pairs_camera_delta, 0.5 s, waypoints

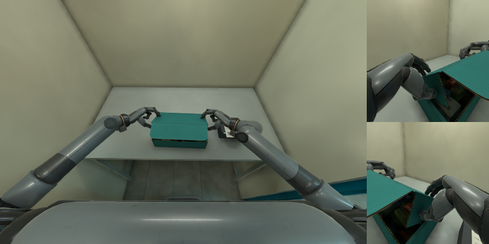R 119 3 654, -67 34 66, -26 -94 22, 49, tips 16 15 123, 26 78 124, 6 84 124, -13 40 65. L -150 -8 655, 68 39 61, -34 92 -21, 50, tips 16 -13 123, 27 -80 125, 6 -80 125, -13 -40 67. Base. Head 0 54. Camera 678, 0 -58 -81

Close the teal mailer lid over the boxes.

R: position x=+10 y=-4 z=-7 rotation rx=-0.7 ry=+0.0 rz=+0.0 grip=-4 thumb thumb_x=+1 thumb_y=+1 thumb_z=+0 index index_x=+0 index_y=-1 index_z=+0 middle middle_x=+0 middle_y=-3 middle_z=+0 ring ring_x=+0 ring_y=+1 ring_z=-4 | L: position x=-1 y=-1 z=+0 rotation rx=+0.1 ry=-1.8 rz=+4.8 grip=-3 thumb thumb_x=+3 thumb_y=-2 thumb_z=+0 index index_x=+0 index_y=+1 index_z=-1 middle middle_x=+0 middle_y=+2 middle_z=+0 ring ring_x=+0 ring_y=+0 ring_z=+0 | base forward=+0 left=+0 turn_left=+0.0
